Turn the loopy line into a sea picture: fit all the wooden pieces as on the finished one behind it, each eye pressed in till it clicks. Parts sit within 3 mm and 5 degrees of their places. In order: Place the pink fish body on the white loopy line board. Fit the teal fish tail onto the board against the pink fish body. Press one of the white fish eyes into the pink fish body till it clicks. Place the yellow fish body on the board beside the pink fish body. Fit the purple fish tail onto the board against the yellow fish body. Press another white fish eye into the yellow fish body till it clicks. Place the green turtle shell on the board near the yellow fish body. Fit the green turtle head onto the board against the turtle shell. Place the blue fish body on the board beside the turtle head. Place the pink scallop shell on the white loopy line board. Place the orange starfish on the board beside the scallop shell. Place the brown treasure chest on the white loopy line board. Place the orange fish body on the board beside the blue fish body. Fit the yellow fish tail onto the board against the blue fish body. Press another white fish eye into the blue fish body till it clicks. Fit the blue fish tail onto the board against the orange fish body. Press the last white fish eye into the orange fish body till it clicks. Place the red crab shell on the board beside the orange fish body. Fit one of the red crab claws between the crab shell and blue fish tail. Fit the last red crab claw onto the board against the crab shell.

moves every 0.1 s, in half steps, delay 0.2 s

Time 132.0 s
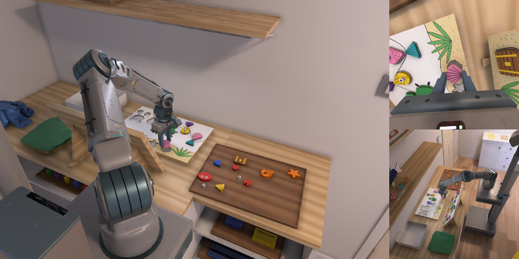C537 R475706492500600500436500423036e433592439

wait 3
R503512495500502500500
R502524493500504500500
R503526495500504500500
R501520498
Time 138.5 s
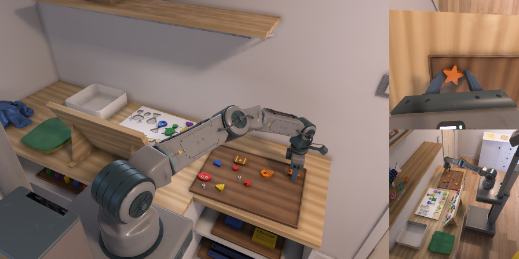C537 R613715455507600497466500406045e532628423

R500496500500500500490
R500490500500500500490
R496478501
R487462504500496500500
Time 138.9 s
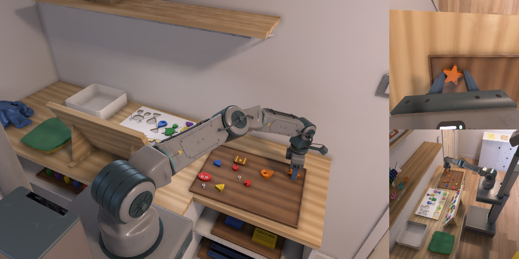C537 R613715455507600498466500406045e532627423

R464452511500486500500
R429450521500474500500
R399462531500464500500
R381478536498458501500
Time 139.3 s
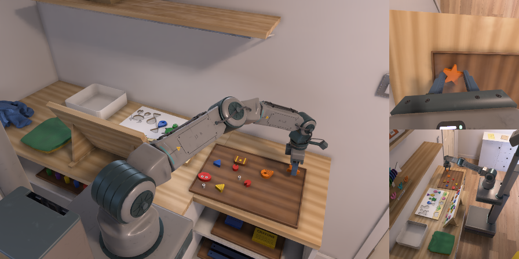C537 R605706457507600499475501403045e524614429

R376492538498456501500e407434537
R376498538498456501500e411444529
R374498538500456500500e416444519
R374498538500454500500e422448513
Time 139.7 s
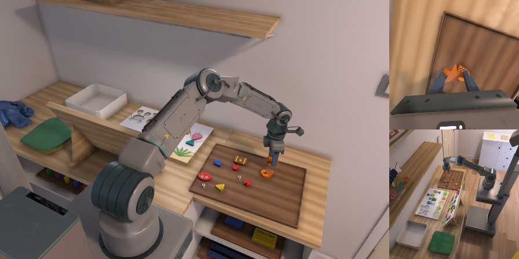C537 R582703464507600500503500400045e505599437

R374500538498454501500e425456508
R374500538498456501500e428462505
R374500538501456502500e432464502
R374500538501454502500
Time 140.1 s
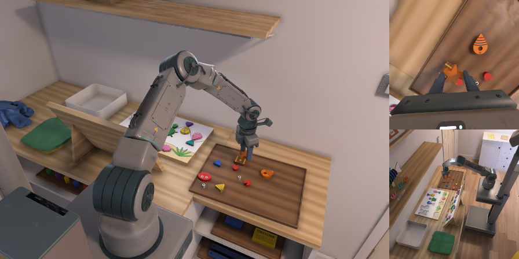C537 R555703473507600502536500407045e488589440

R374500540500454500500
R374500538498456501500
R372500539498456501500
R374500538500454500500
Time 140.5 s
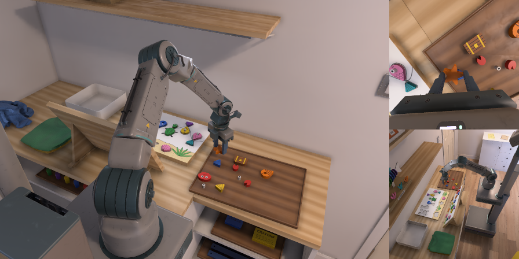C537 R525703482505600505568500427045e475582439

R372500539500454500500e436490496
R374500538501456502500e434496497
R372500539501456502500e438500496
R374500538500454500500
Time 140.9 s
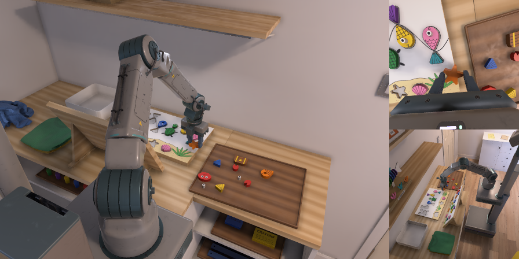C537 R501703489504600506586500450045e461580439

R377500537500456500500
R385504535500460500500
R402508530500466500500
R425514523500474500500
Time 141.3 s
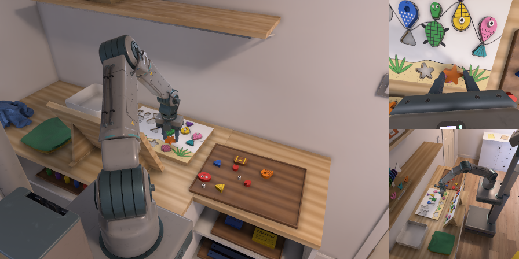C537 R472703499501600507599500484045e449582438

R450514515501482502500
R475512508501490502500
R490506503500496500500
hold
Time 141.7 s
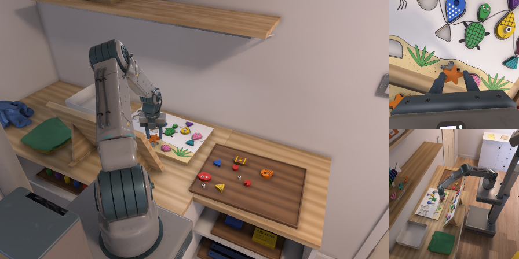C537 R461706502500600507600500498045e445585439

R498500501
R500500500
hold
hold
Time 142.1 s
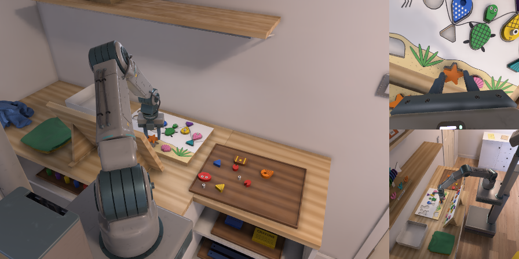C537 R460707502500600507600500499045e445585439

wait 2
R499510498500498500500
R499522496500496500500
R499524496
R501520498
R502514499
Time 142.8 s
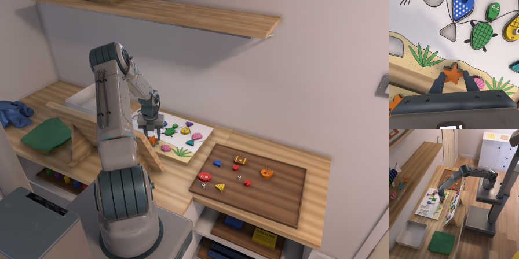C537 R460709502500600507600500500045e445587440

R500512500
R500510500
R500508500
hold
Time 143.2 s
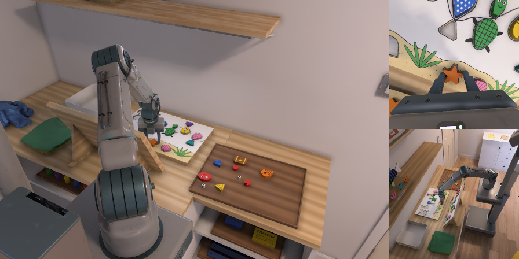C537 R460712502500600507600500500045e445589441

hold
R502506499500498500522
hold
hold
hold
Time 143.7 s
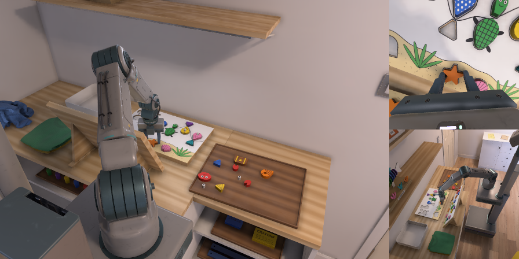C537 R460713502500600507600500501064e446589441

R500500500
R500494500
R502484499
R504468499500502500500
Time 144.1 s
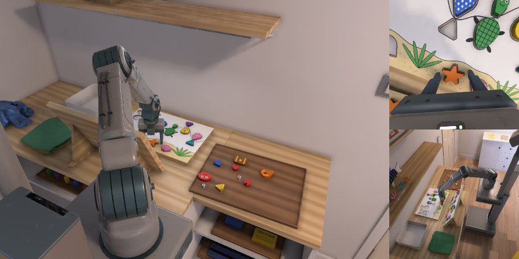C537 R460713502500600507600500501067e446589441

R524464495500504500500
R555468488500508500500e520474492
R590480479498510501500
R617490471498514501500
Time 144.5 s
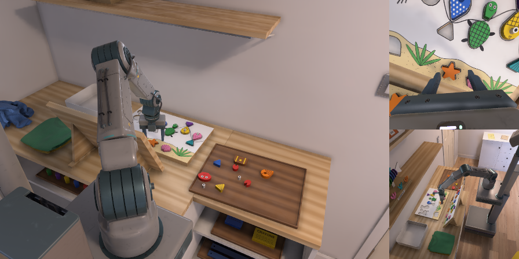C537 R465706500500600507600500498067e448584439

R632498466498516499500
R636500465496518499500
R636500465496516501500
R636500467498516501500e576506502
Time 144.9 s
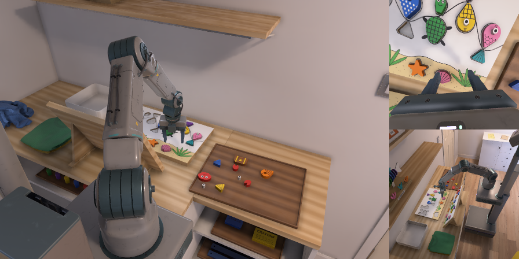C537 R491705494501600505599500487067e463581439

R636498467498516501500e571512501
R634500466498518499500
R636500465498518499500
R636500465496516501500
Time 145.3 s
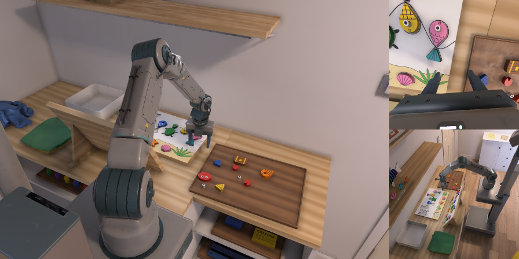C537 R520705486501600503597500475067e479583439

R628502468496516501500
R617506471498514501500
R597512477500512500500
R573516480500510500500
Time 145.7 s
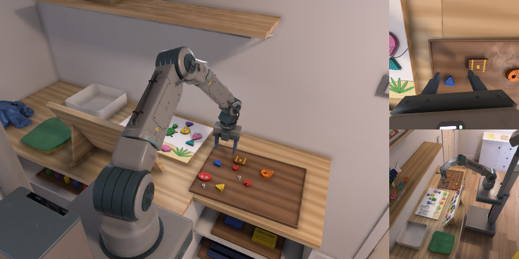C537 R550706479500600501593500463067e496589437

R547514488
R524508495
R510504499499502498500
hold
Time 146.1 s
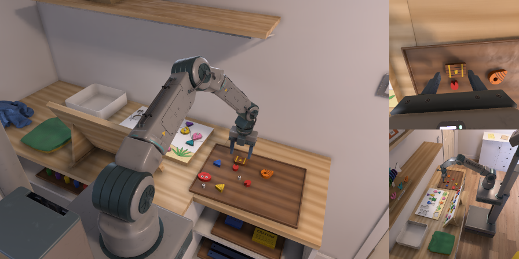C537 R559708477500600501591500459067e503594436

R500500500500500500500
hold
hold
hold
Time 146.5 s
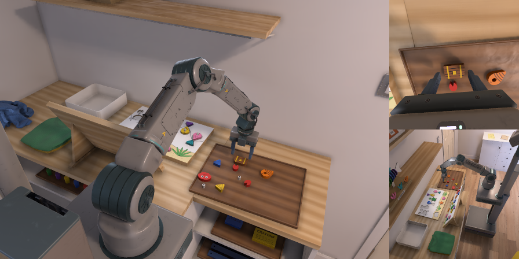C537 R559708476500600500591500459067e504594436

R499510498e496512507
R499522498e498516507
R499528498
R502526499
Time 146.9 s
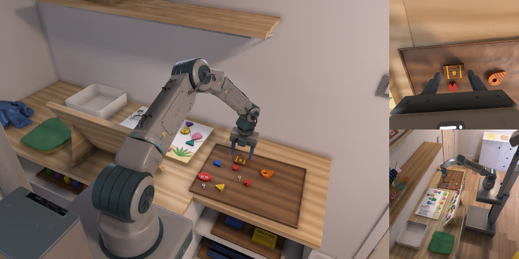C537 R559711476500600500591500459067e503596437

R501522498
R500514500
hold
R500502500
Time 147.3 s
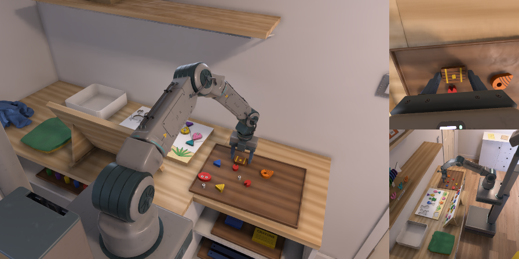C537 R559715476500600500591500459067e504599438

hold
hold
R500500500500500500460
R500498500500500500460
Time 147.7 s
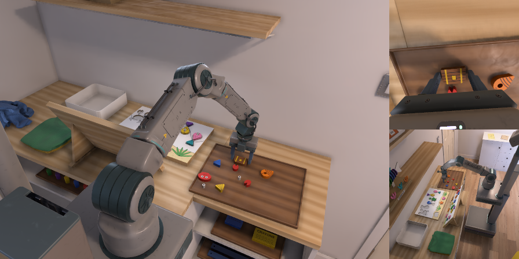C537 R559716476500600500591500459067e504599438

R500500500500500500460
R500500500500500500490
R500498500500500500490
R500494500500500500490
R498486499
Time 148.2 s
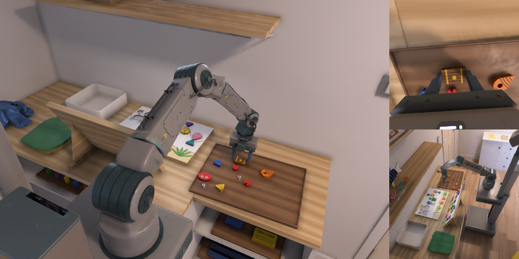C537 R559716476500600500591500459057e505599438

R492470500500496500500
R481454506500488500500
R455450516498470501500
R428458524498452501500
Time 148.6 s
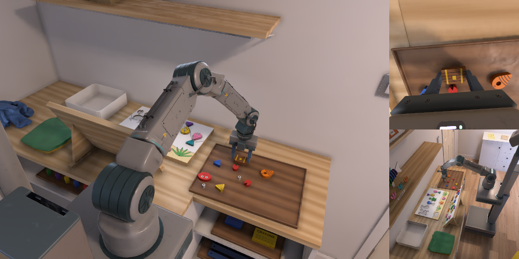C537 R558711476500600501592500461057e503594437

R407472532500438500500
R400486535500432500500
R396496536498430501500e449478505
R393500534498430501500e450484507
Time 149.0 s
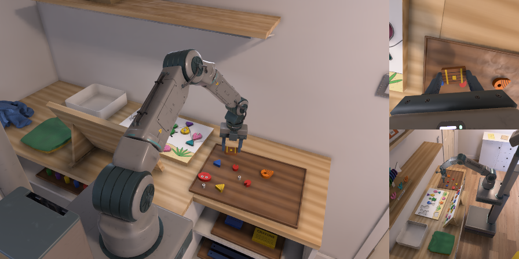C537 R542703482500600500600500497057e494586436

R393500534500430500500e454486506
R395500534500430500500
R396500536500430500500
R396500536500432500500
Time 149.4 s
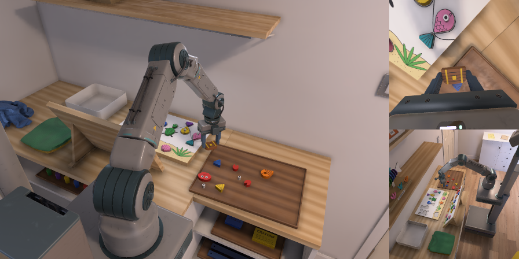C537 R517703490500600500585500553057e484583438

R396500536500432500500
R394500536500430500500
R395500534500430500500
R395500534500430500500
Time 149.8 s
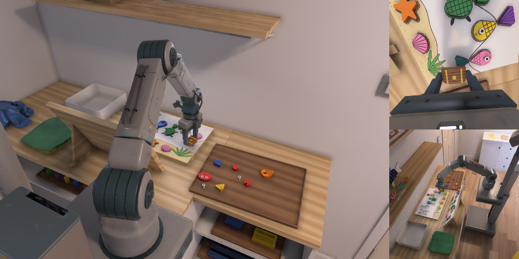C537 R495703498500600500548500588057e476582439

R395500534501430502500e459514510
R395500534498430501500e457518511
R394500536500430500500
R394500536500430500500
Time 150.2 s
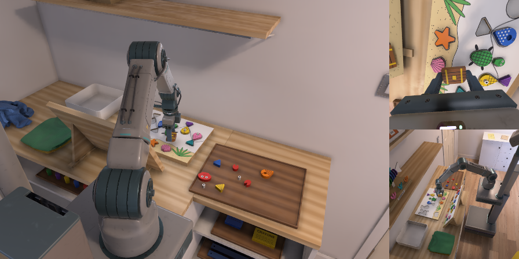C537 R472703505500600500497500600057e467585441

R395500534500432500500
R395500534500432500500
R395500534500430500500
R397500533500430500500
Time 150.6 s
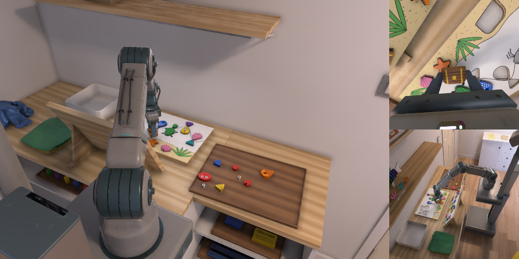C537 R450703513500600500448500586057e460591444

R403502531501436502500
R413506529501442502500
R430512523500452500500
R448514516500466500500
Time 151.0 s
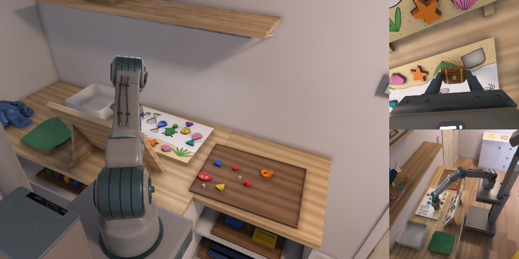C537 R430704520500600500415500552057e452602447

R469512509500480500500
R485510505500490500500
hold
hold
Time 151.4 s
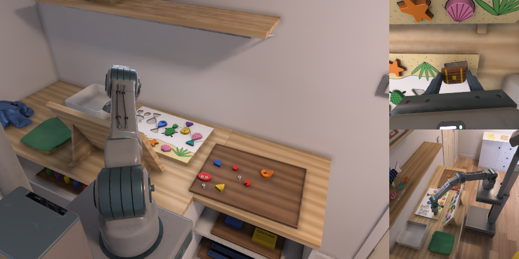C537 R422706523500600500407500536057e448609448

hold
hold
hold
R500500500500498500500
hold
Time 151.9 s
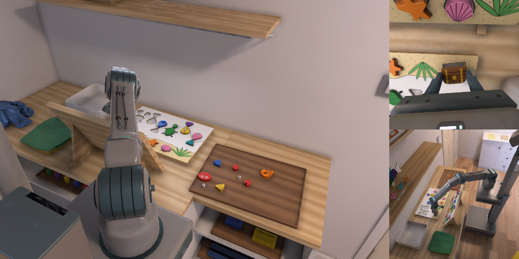C537 R422707523500600500407500536057e448610448

hold
R499510498
R497520497500498500500
R497522497
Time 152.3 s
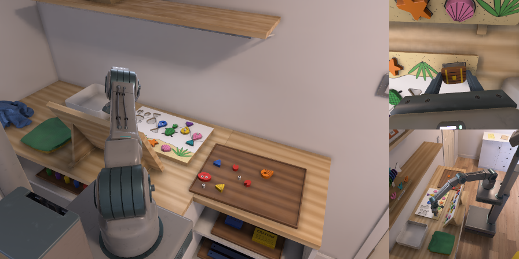C537 R422708523500600500406500535057e448610449

R498518499500498500500
R499514498
R499512498
R499512498
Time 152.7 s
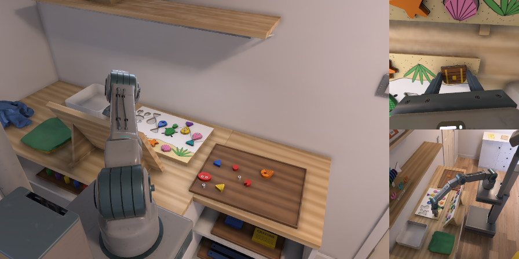C537 R421711523500600500406500534057e447613449

R499508498
R499508498500500500500
hold
hold
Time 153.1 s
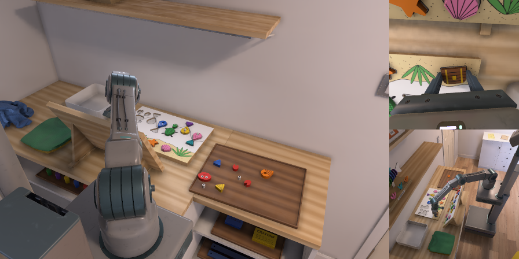C537 R421712523499600500406499534057e448613449

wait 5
R499508498499500498510
hold
hold
hold
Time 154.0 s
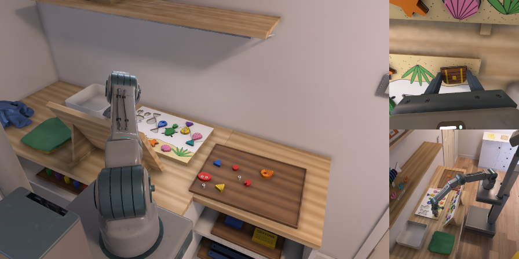C537 R421713522500600500406500534066e447614449

R500498500
R500492500
R500482500
R502474499
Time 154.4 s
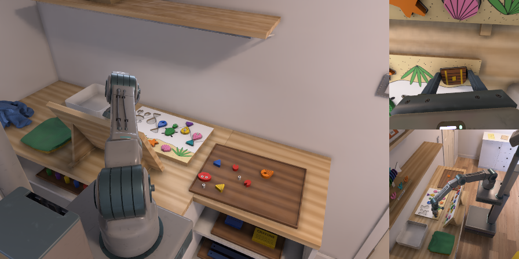C537 R421712522500600500406500534067e447613449

R502478499
R502488499
R500496500
hold
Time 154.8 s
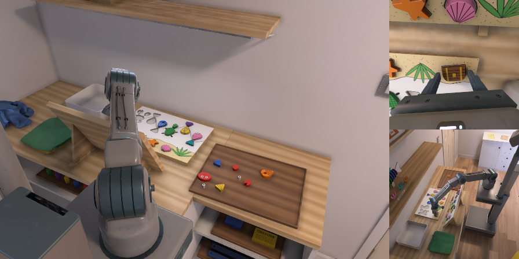C537 R421708522500600500406500534067e448610448

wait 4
R502498499500500500484
R506494498500504500500
R524490491500516500500e509472495
R549490481500530500500e520454492
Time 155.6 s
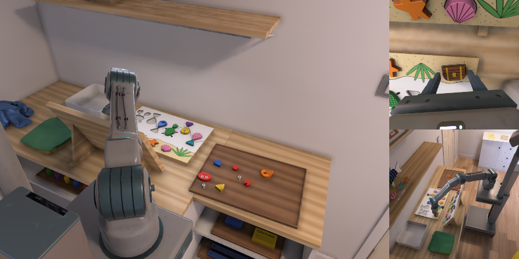C537 R421708522500600500406500534051e448610448

R579492470501546502500e534438488
R599494462501560502500e544434487
R610496456500568500500
R612498456500570500500
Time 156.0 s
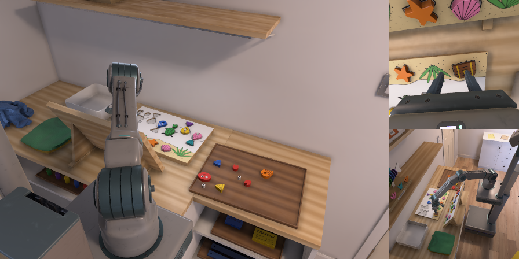C537 R433706517500600500418500557051e454598446

R612500456500570500500
R612500456500570500500
R611498454500570500500
R611498454500570500500
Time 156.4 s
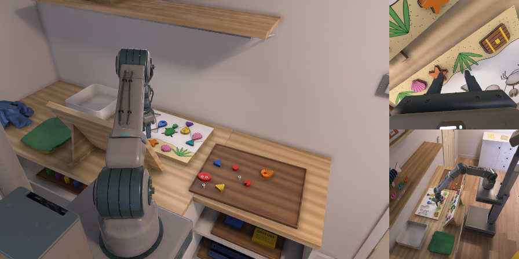C537 R457706508499600500457499590051e464587442

R612500456500568500500e534478488
R612500456498568501500e534484488
R610500456498570499500e538486488
R611500454499570498500e543488489
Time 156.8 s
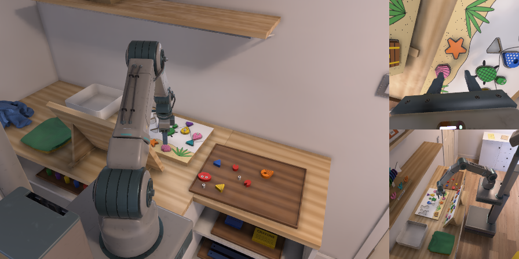C537 R480706498500600501507499600051e472582439

R611500454500568500500e545490489
R610498456500568500500
R612498456500570500500
R612500456500570500500
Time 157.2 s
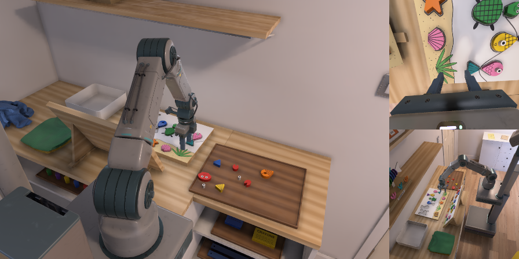C537 R504706488500600500555500583051e482580437

R611500454500568500500
R609500454500568500500
R612500456500570500500e542514494
R612500456500570500500
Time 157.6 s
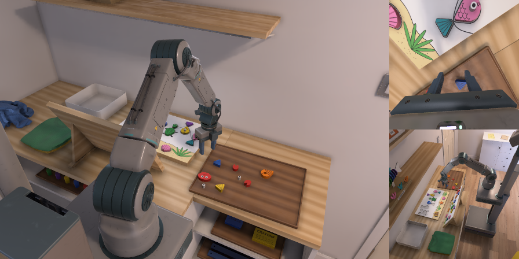C537 R527706478500600500589500545051e493581434

R609500454500568500500
R609498454499568498500
R611500454499568498500
R608500457502568499500
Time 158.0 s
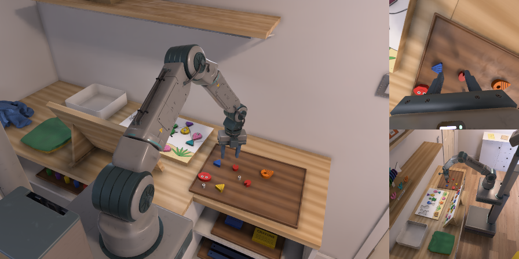C537 R550706469500600500600500495051e503585433

R600502459502564499500
R589506463500556500500e540540494
R569510473500544500500
R549512481500532500500
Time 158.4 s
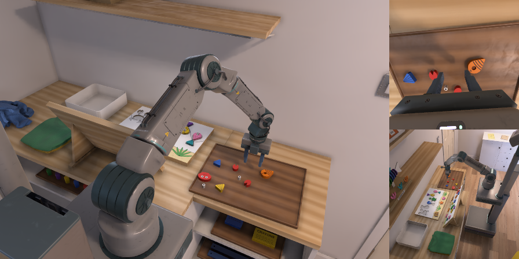C537 R575707459500600500583500445051e513593430

R530508489499518498500
R515504493499508498500
hold
hold
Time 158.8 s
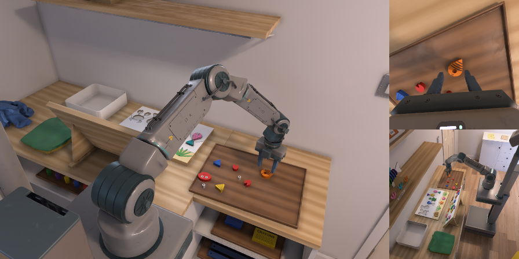C537 R582709456500600500573500432051e517597430

R500500500
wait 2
R498510501
R498522499
R499528498
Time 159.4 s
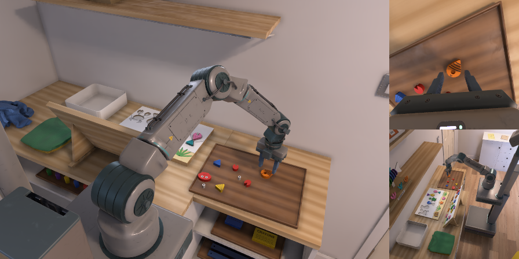C537 R582710456500600500573500432051e517598430

R500528500
R500522500
R500514500
hold
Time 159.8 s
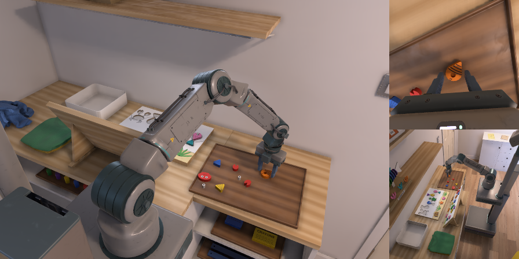C537 R582715456500600500573500432051e518601430

hold
hold
R500500500500500500460
R500500500500500500460
R500500500500500500460
